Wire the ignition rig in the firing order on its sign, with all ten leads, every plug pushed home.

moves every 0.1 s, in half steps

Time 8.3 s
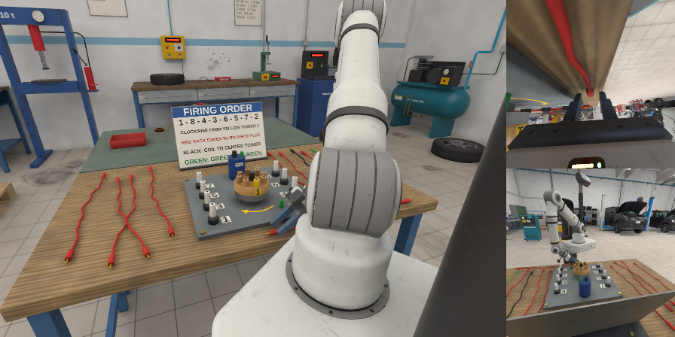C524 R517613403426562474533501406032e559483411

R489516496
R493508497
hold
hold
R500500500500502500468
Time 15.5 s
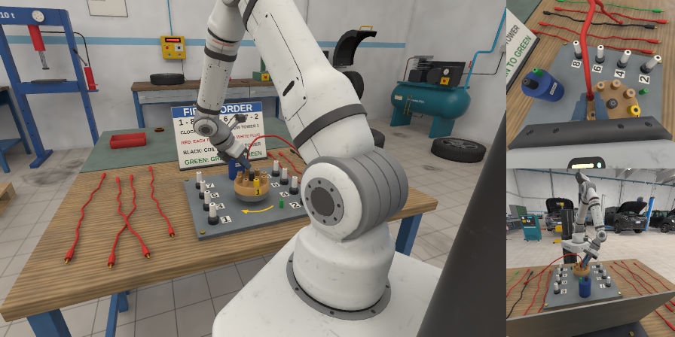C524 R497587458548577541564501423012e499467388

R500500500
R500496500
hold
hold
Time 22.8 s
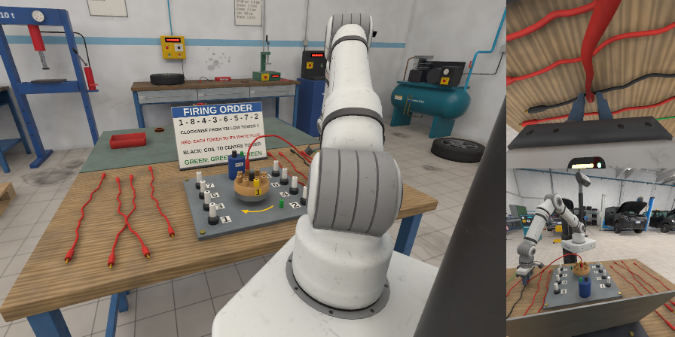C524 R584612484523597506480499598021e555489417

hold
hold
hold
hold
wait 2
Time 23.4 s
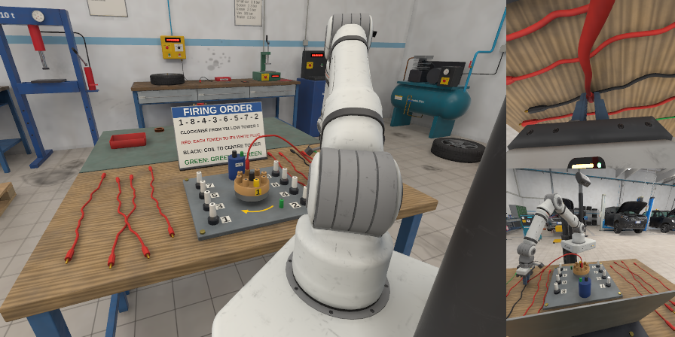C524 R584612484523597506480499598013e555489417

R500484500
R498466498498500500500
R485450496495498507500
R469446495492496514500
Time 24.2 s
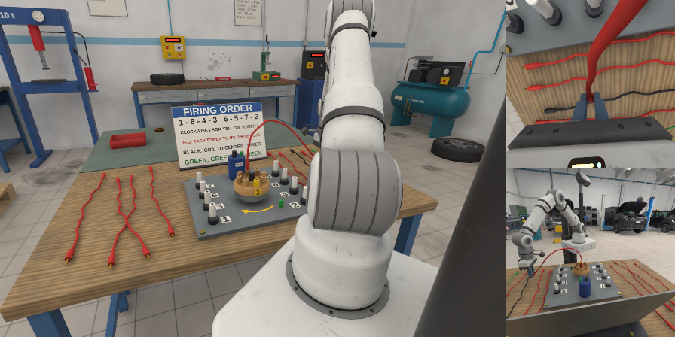C524 R569598481500600496472504596012e553483412

R440472492487490533500
R442472492487490533500
R441472490487490533500
R439472490487490533500
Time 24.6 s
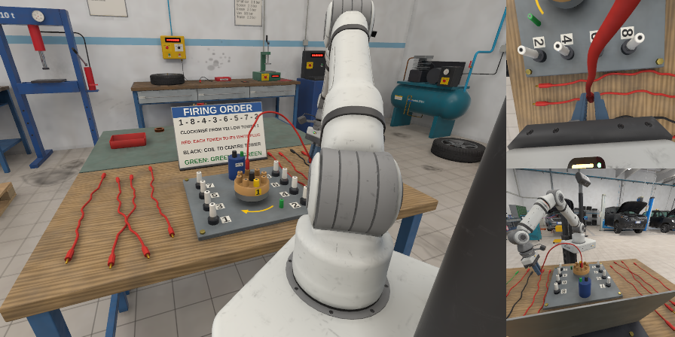C524 R556592480477596486464505593012e553483413

R439472490490490534500
R441474490490490534500
R443470489487492533500
R443468489487490533500
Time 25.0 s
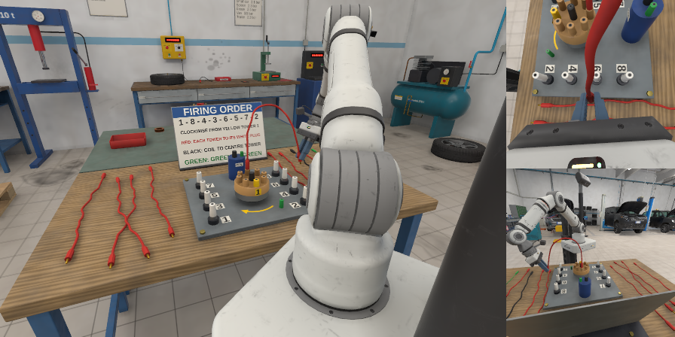C524 R544586478456587476457503590012e553485414

R444468491489490532500
R446476491489490530500
R456500491492494524500
R470524491496496513500
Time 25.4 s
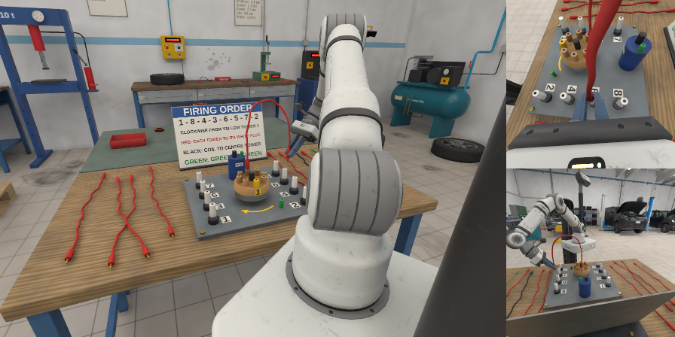C524 R534584476442575468451499587012e552489417

R485526492499498506500
R493516497
R500508498
hold
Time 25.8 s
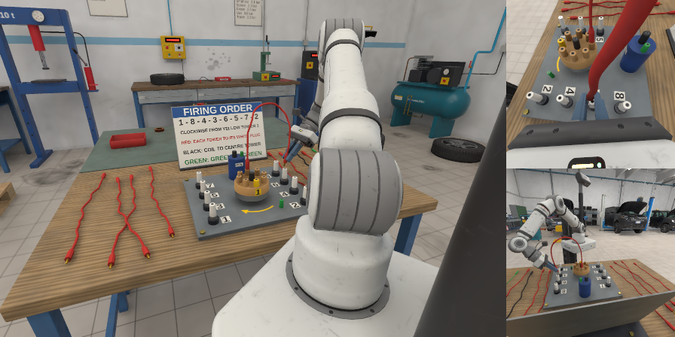C524 R532587475441574467450499587012e552492419

hold
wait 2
R496504503498500498500
R494508503
R496510503
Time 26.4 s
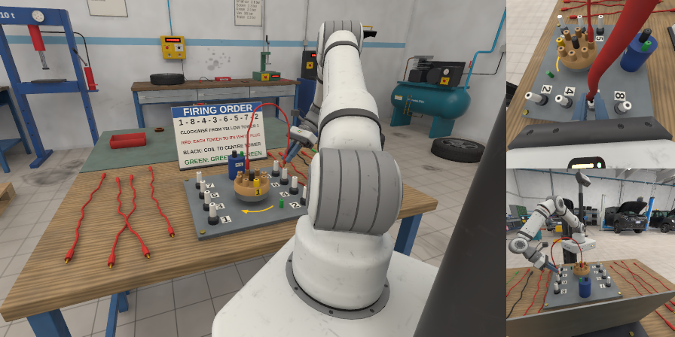C524 R531588475442574467450500587012e552493419

R500510500
R500516500
R500520500
R500516500
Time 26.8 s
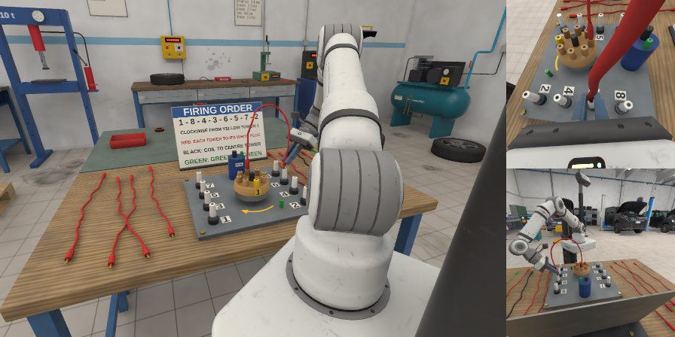C524 R532590475441574467450499587012e552494420

hold
hold
R498506500
R498498500503500493500
R500496500508500485500
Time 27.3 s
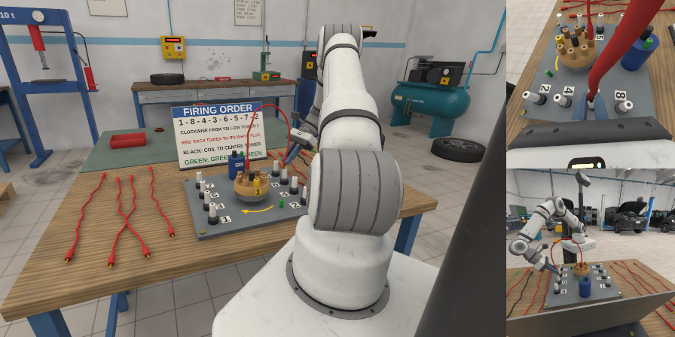C524 R532590475442574467450500587012e552494420

R500496500514500475500
R500498498517500471500
R500500500518500473500
R500508500511500482500
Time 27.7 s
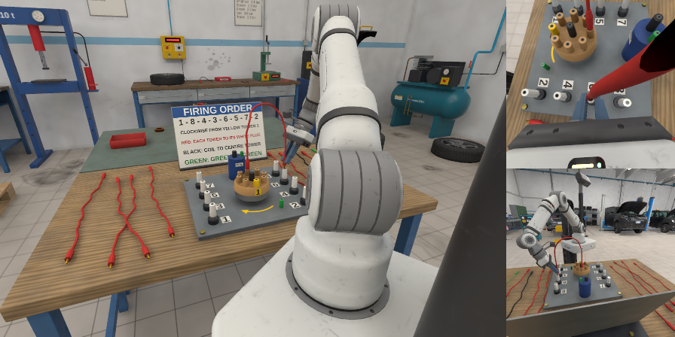C524 R532590475457587476450499587012e547484415

R500516500
R500516500
hold
hold
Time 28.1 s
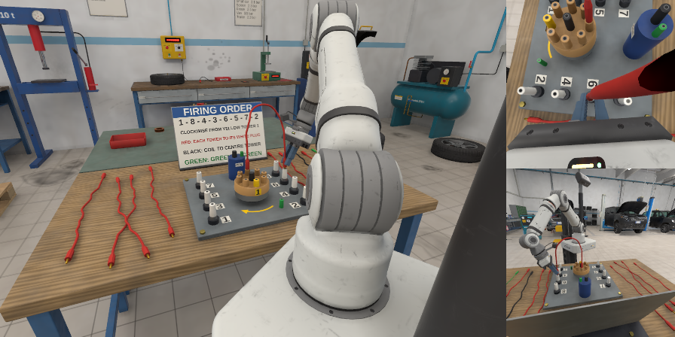C524 R532592476460589478450500587012e546484415

hold
R498512498
R500520500
R498528500500500498500
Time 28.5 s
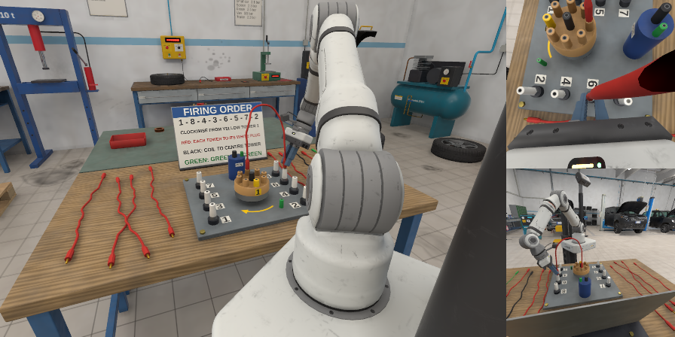C524 R532592476460589478450499587012e546485415

R498534498501500494500
R498530500500500498500
R500528500497500505500
R498528500
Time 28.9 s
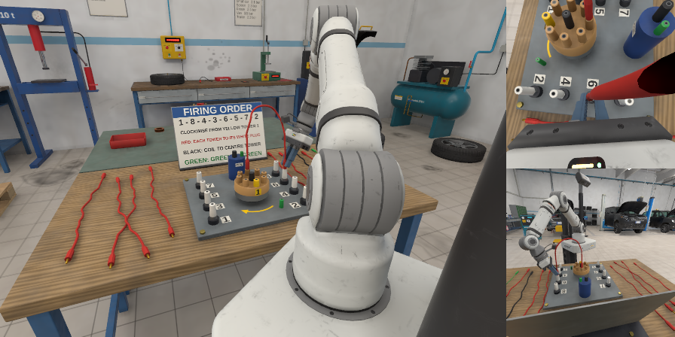C524 R532593476458588477450499587012e547486416

R498524500501500496500
R498514500
R498502500
R498500500
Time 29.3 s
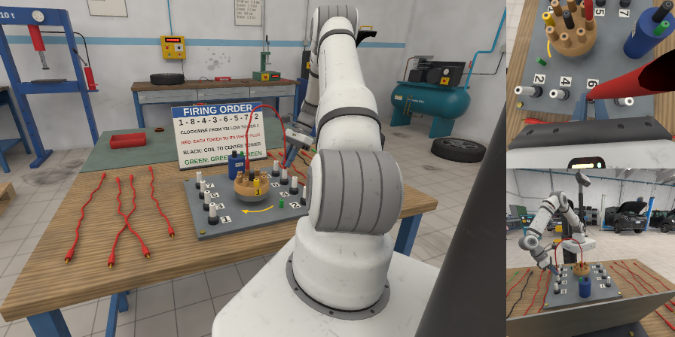C524 R532593476459588477450499587012e546486416

hold
hold
R498514500
R498524500
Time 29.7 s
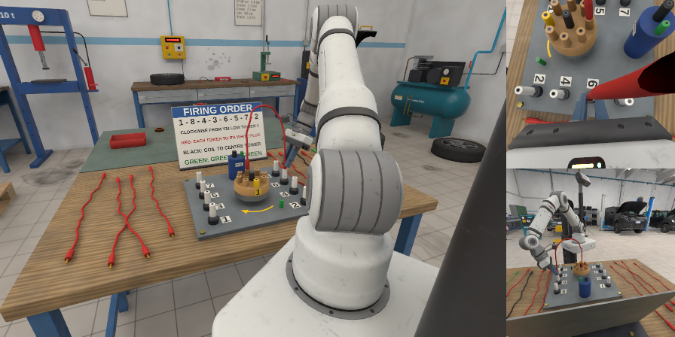C524 R532593476460589478450499587012e546486416

R498528500
hold
hold
hold
hold
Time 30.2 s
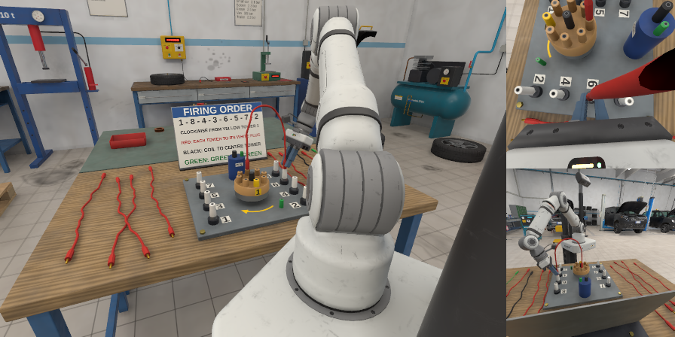C524 R532593476458588477450499587012e547486416

R496528499504500489500
R496528499508500485500
R496528499506500487500
hold
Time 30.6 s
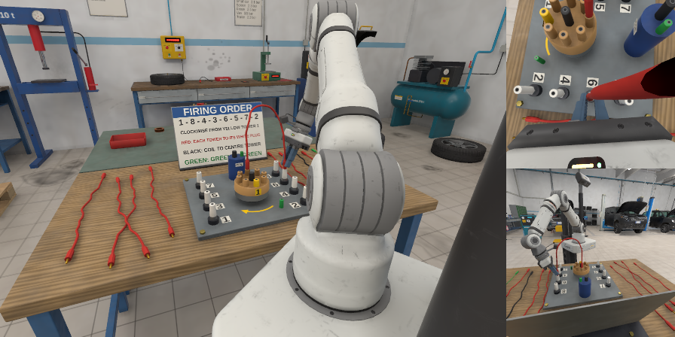C524 R532593476463591480450499587012e545484415

hold
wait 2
R498528498502500502500
R498528498502500510500
R498528498501500508500
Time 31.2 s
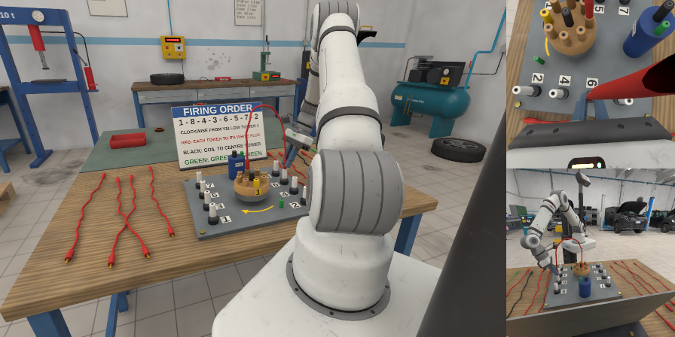C524 R532593476459589481451496587012e547485415

hold
hold
hold
hold
R496528501493500493500
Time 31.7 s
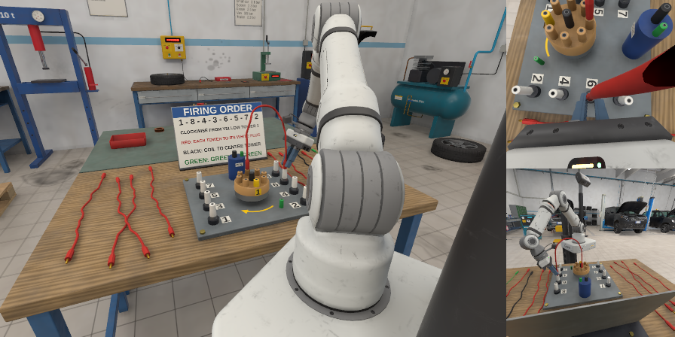C524 R532593476457588481451495587012e547485415

R496528503484500489500
hold
R496528501
R496528501497502494500
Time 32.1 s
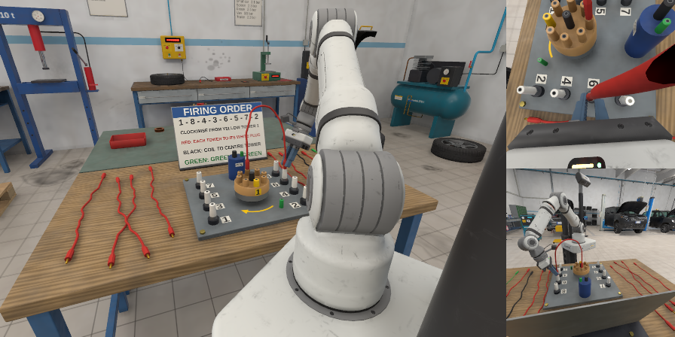C524 R532593476460588475450502587012e546487417

hold
hold
hold
R498528500499500506500
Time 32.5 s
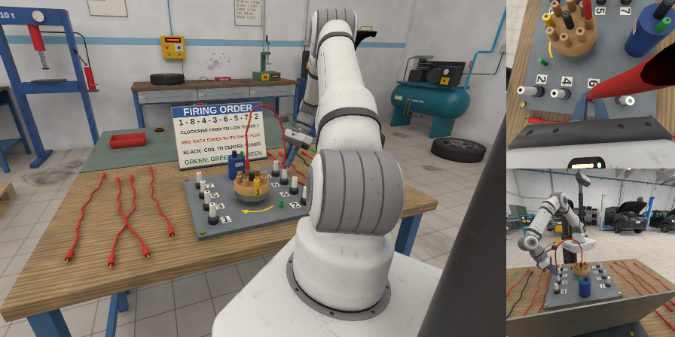C524 R532593476460588474450503587012e546487417

R500528500500500514500
hold
R498528500498502502500
hold
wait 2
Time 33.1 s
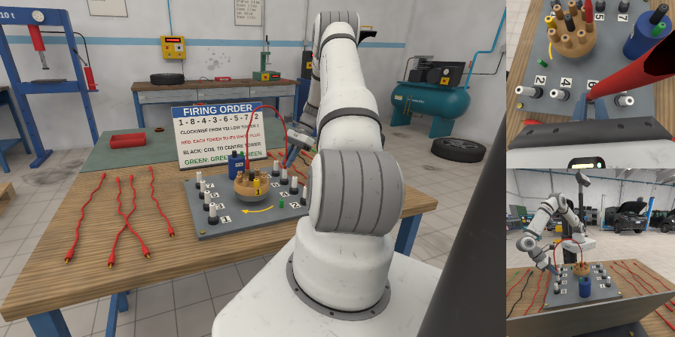C524 R532593476455586475450499587012e548489417

R496514501503500493500
R496500499506500487500
R496498499
hold
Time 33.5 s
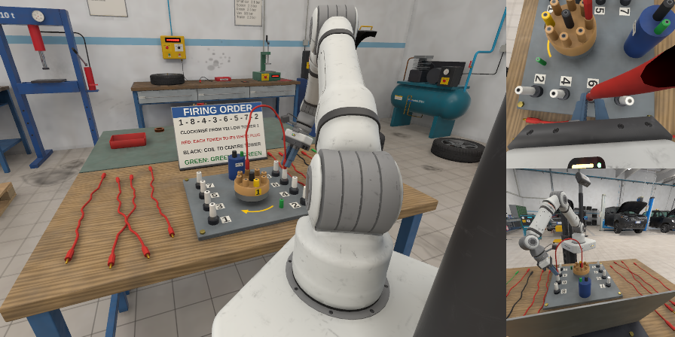C524 R532593476460589477451500587012e546485415

hold
R498498500500500500510
R498498500500500500509
hold
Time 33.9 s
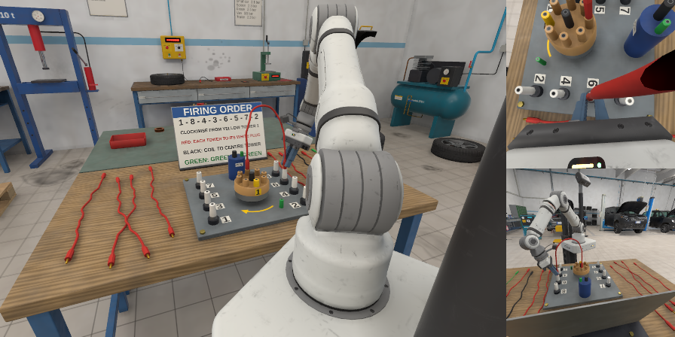C524 R532593476461589477450500587012e546485415

hold
hold
hold
hold
hold
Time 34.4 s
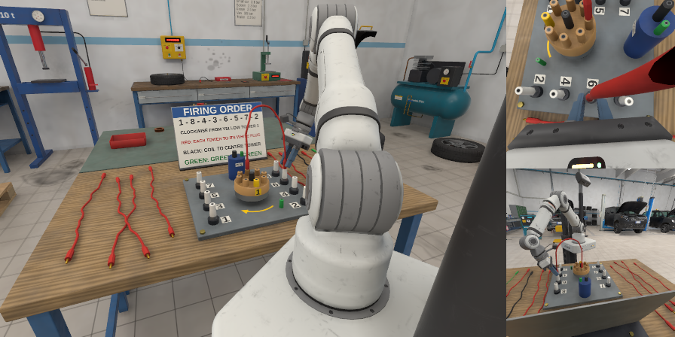C524 R532593476460589477450500587021e546485415

R504490501
R509476505
R519458505499504496500
R531446501496512490500
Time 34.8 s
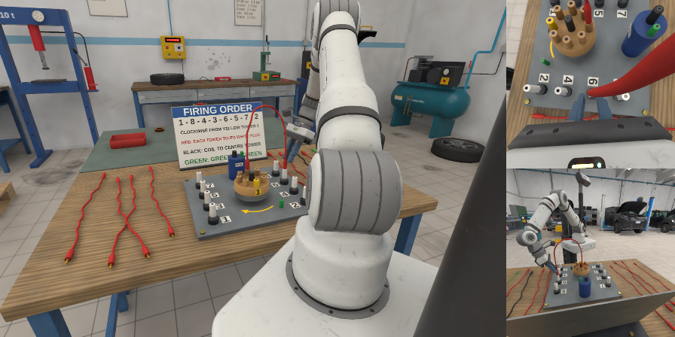C524 R535587477462590478452501588021e546483414

R537446492493518485500
R537458481492522479500
R532470476492526475500
R524476472492528475500
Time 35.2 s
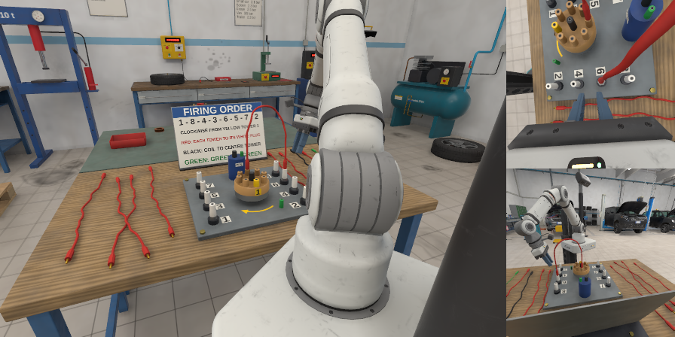C524 R542578473472594479470513595021e547476408

R513480467492528475511
R504482463490528475500
R489484459490526475500
R474484452490526475500
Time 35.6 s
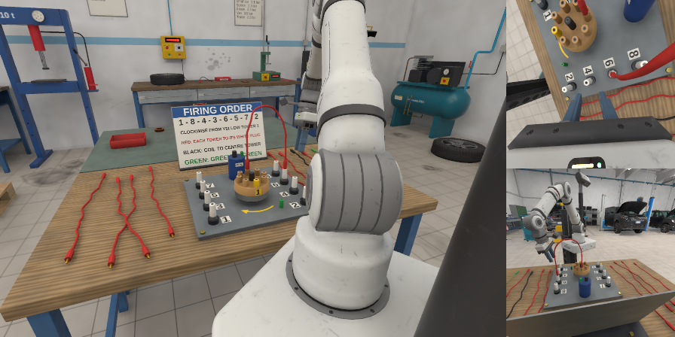C524 R541575464484596476493523597032e543469402

R454486443488526476500
R438488433486524476500
R427492429486522476500
R423494428486520478500
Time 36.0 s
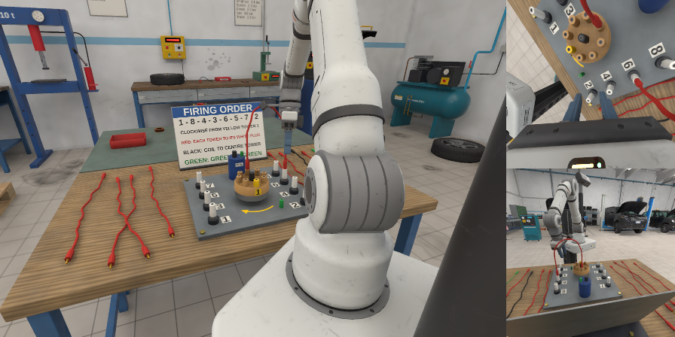C524 R528572450497595469515531594032e534462394

R421494426484520478500
R423496426484520478500
R423498426484522478500
R421500428486524476500
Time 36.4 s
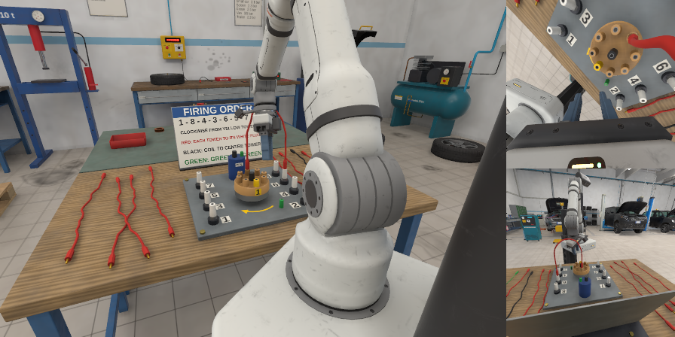C524 R511572434506591458534537586032e524459389

R422504436486524476500
R422508446486526476500
R420518457490528477500
R415528464492526477500
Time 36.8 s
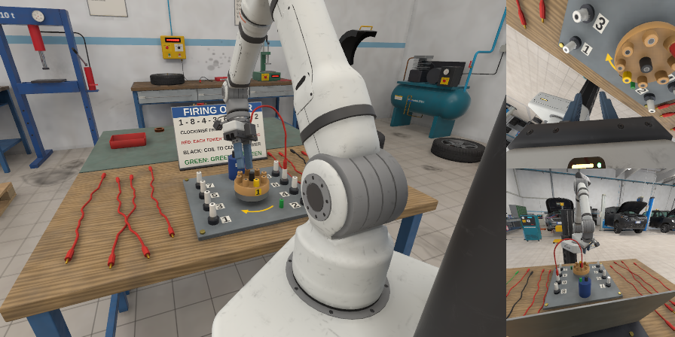C524 R494575423513585449556535575032e514462389

R412538470494526479500
R411548477496524478500
R411558481499522480500
R412562482501520482500
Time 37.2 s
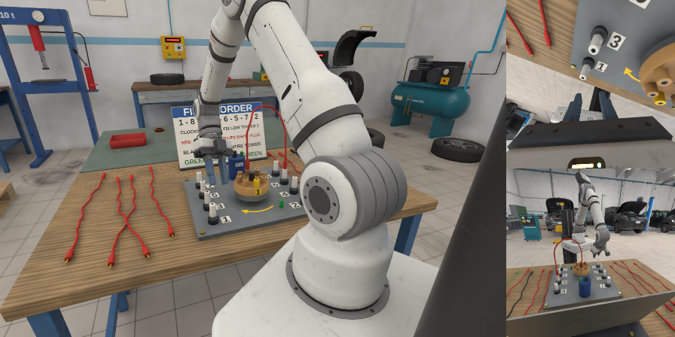C524 R475585418518581445573527563032e500471394

R414562482501520484500
R414560482501520482500
R414554484496520478500
R414544486492522475500
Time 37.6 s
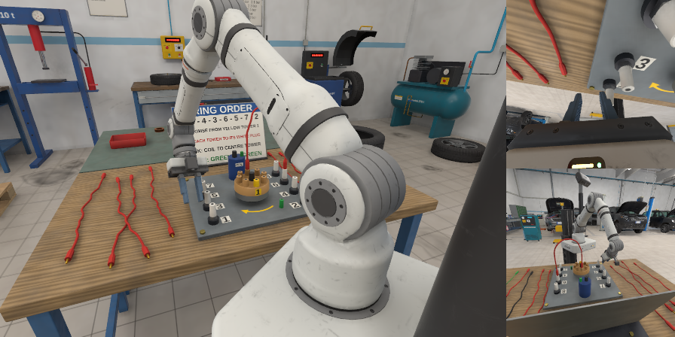C524 R456598415522577440585515551032e485484398

R419530487487522474500
R427516488485520474500
R443508489484516476500
R464504490487510482500
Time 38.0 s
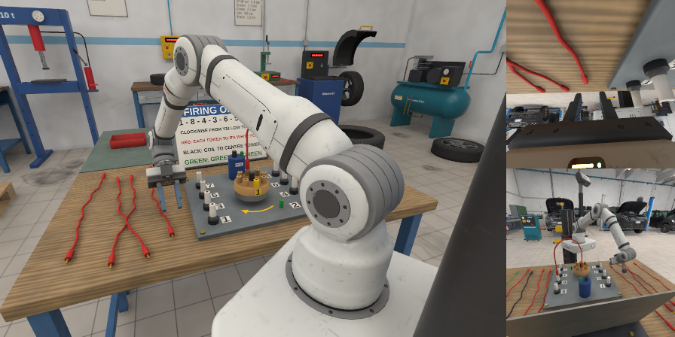C524 R442601412527565429592503538032e474501401

R480504491490506490500
R492506491495504495500
R499506492
hold
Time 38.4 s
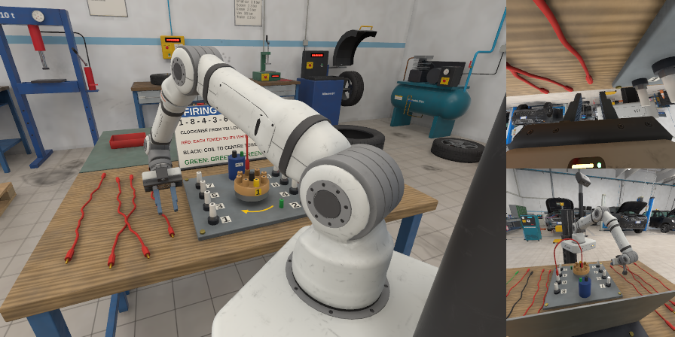C524 R440602411528562427593500536032e472506402

hold
hold
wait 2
R507526483498492500500
R512550465498484500500
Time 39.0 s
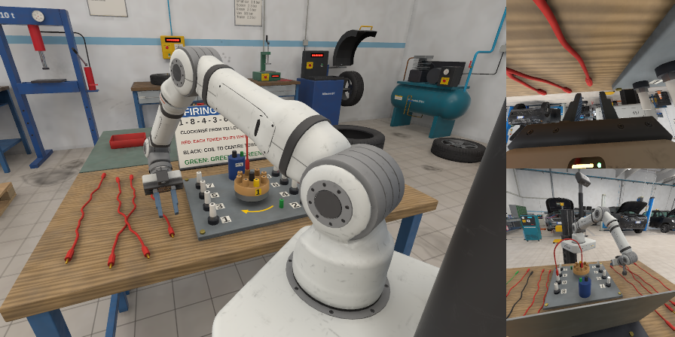C524 R441606408531561427592501540032e471507401

R512552463
R512538474500496500500
R509524482
R506516489
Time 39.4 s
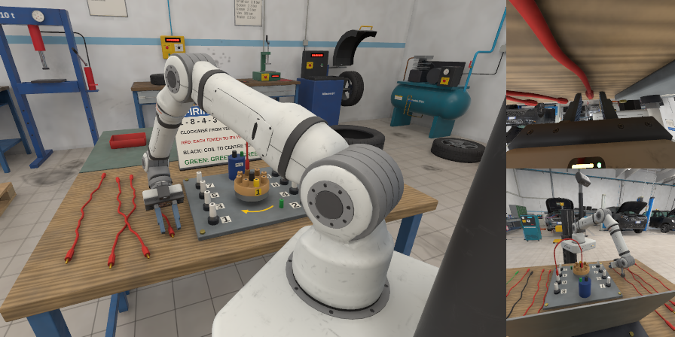C524 R443613403533561428590501543032e469509400

R501508496
hold
hold
R502502500500500500468
hold
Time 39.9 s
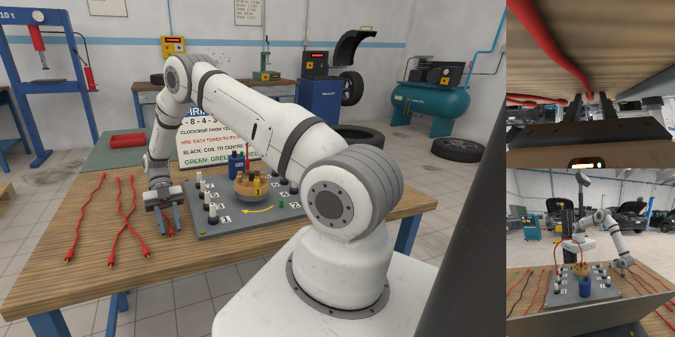C524 R443614403534561428590501543032e468510400

hold
hold
hold
hold
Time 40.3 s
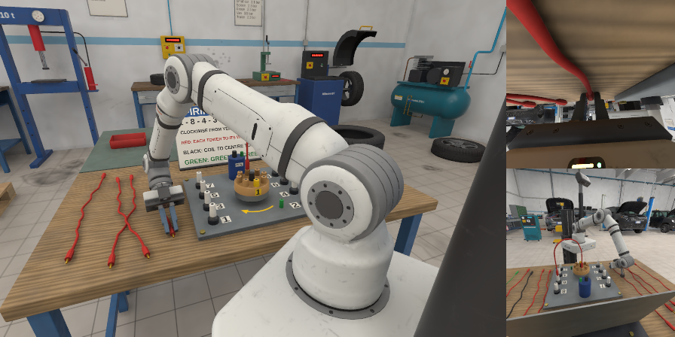C524 R444614403534561429590500543013e468510400

hold
hold
R498484498
R497464496502500502500
R499440496511498502500
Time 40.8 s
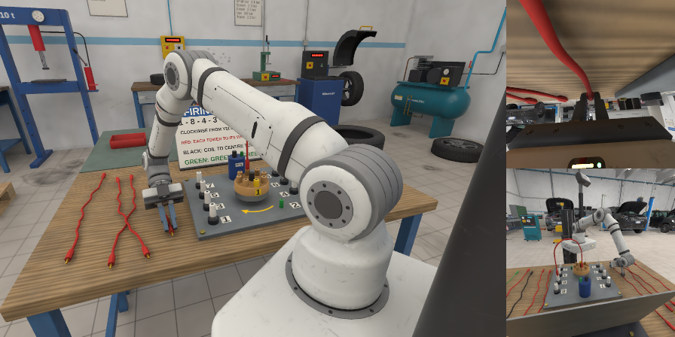C524 R443610403533562429590501543012e469507399

R499426496519496505500
R501426492528494507500
R502432488532494511500
R502438488535492512500
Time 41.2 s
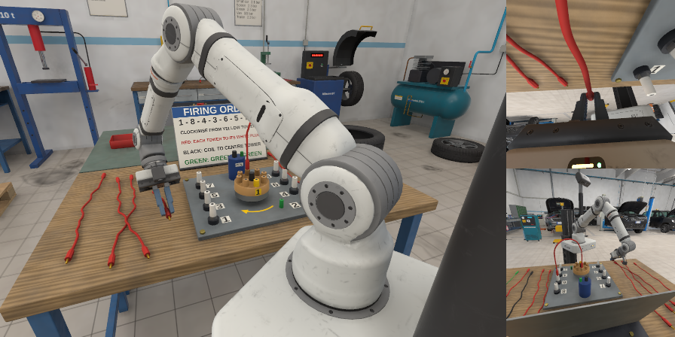C524 R444596401532576443589497546012e474487389

R502438489535492512500
R502438488533492513500
R500434488533492515500
R498430488535492514500
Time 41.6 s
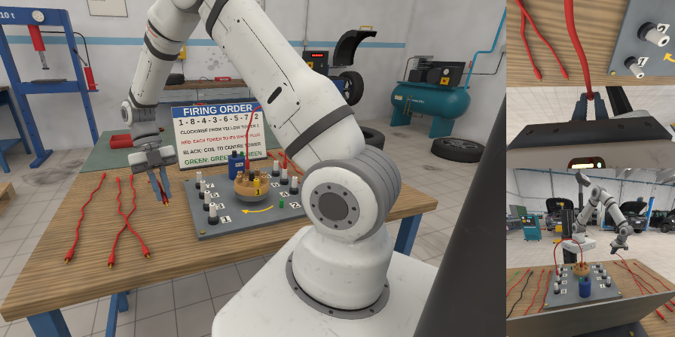C524 R444582398526590465586494550012e483468375

R498428488535492512500
R503432493535492512500
R510438498535492512500
R521452507535492512500
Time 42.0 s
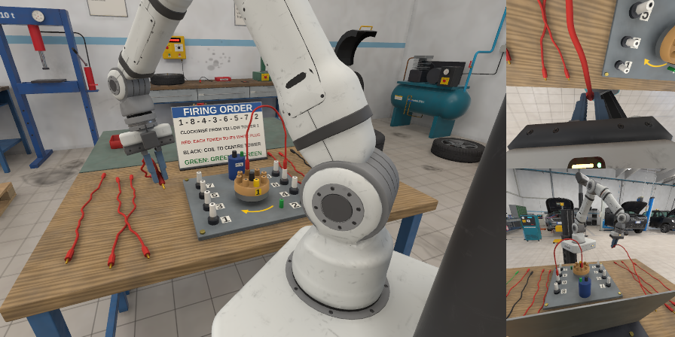C524 R445568397519598491584489553012e495454361

R533468517535492514500
R548484532535492514500
R561496547535494512500
R573506559532494511500
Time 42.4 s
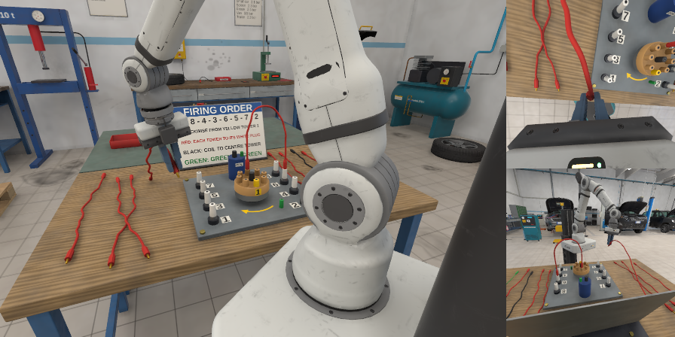C524 R454564403508598517583483553012e508447352

R580512564530494509500
R582514565526496508500
R579516562521496507500
R575518558517496507500
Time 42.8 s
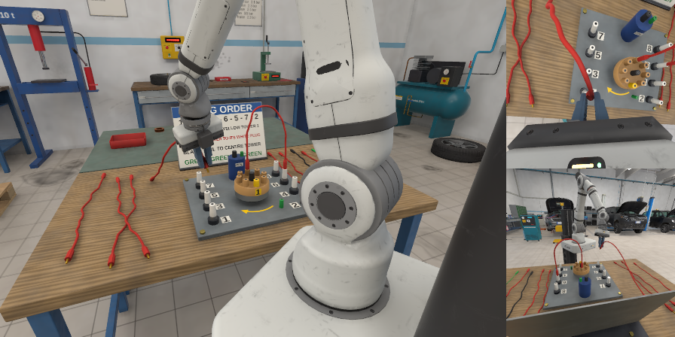C524 R471567417501593536582479553012e517445351

R570518555514496508500
R564516552512496508500
R557514549510496509500
R551512548506496511500
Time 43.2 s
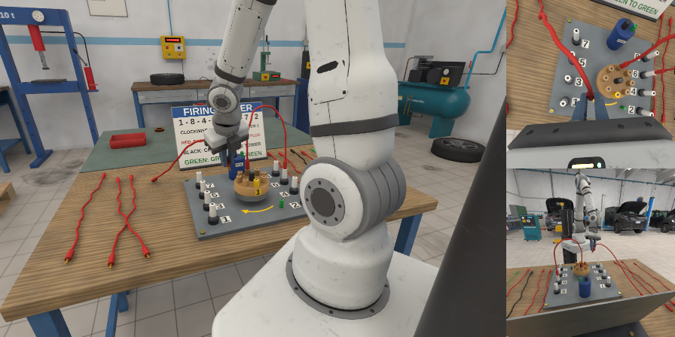C524 R485571428494590543582480554012e521445355

R542510546504494513500
R528506534504496510500
R516502520503498506500
R508498513503498504500
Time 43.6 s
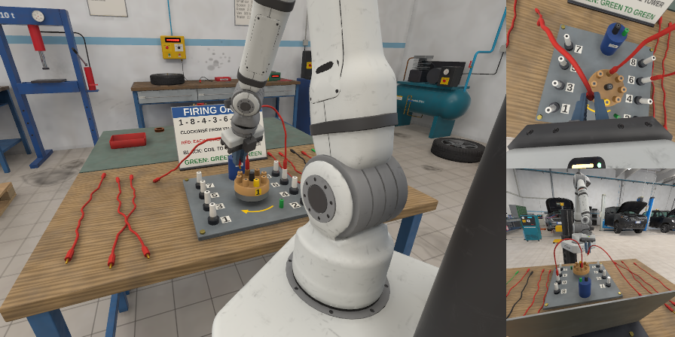C524 R491572435486588545581484556012e523446359

R508498513501498504500
R509500515501498506500
R507500515503498506500
R507500515
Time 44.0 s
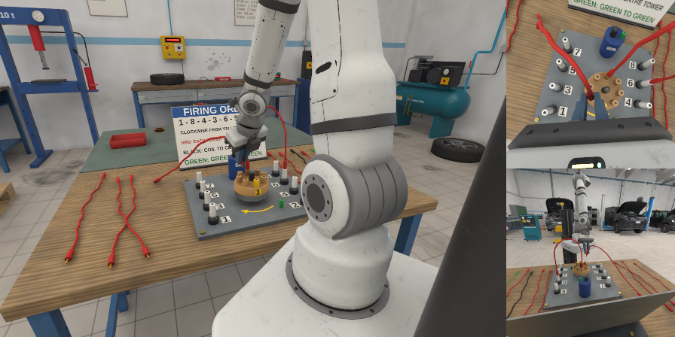C524 R493572438482587546581486557012e524446361

R513500518501498506500
R521502531502496512500
R530500546503494516500
R533500553503492516500
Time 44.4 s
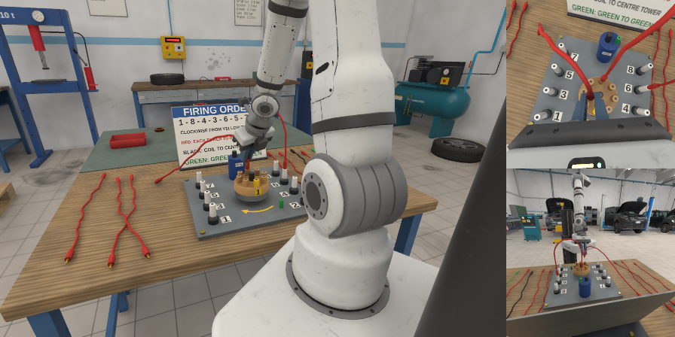C524 R497573444475585547580491559012e527447365

R537502553503494518500
R540508554505494517500
R537516549505494515500
R522528535504496510500
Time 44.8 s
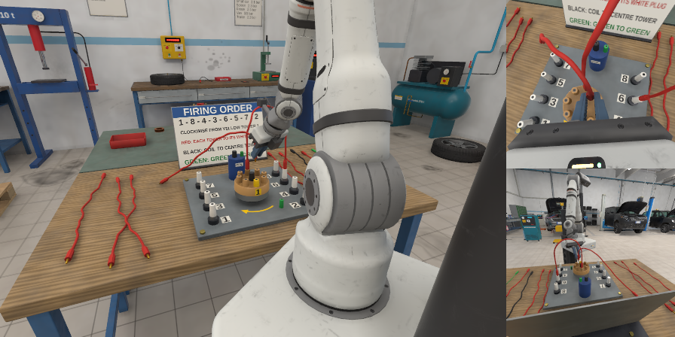C524 R505575455462580547577499563012e532451376

R510528521503498506500
R501520508
R500510502
hold
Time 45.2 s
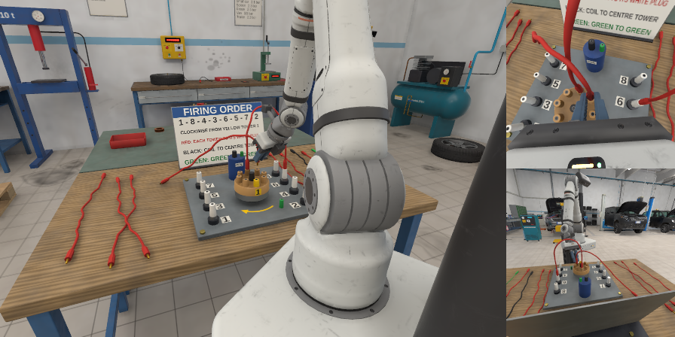C524 R506580458460578548577500564012e533454382

hold
hold
hold
hold
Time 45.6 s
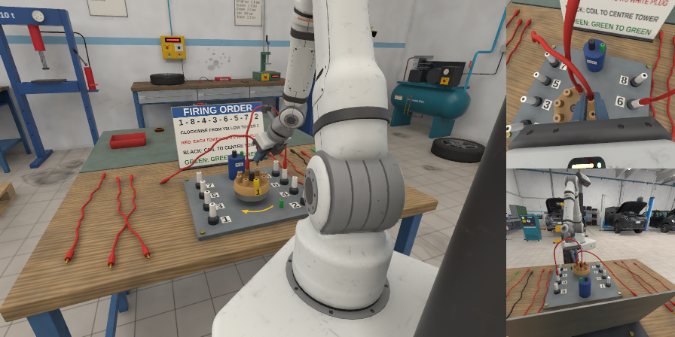C524 R506580458460578548577500564012e533454382

hold
R500510500
R500520500
R498524500
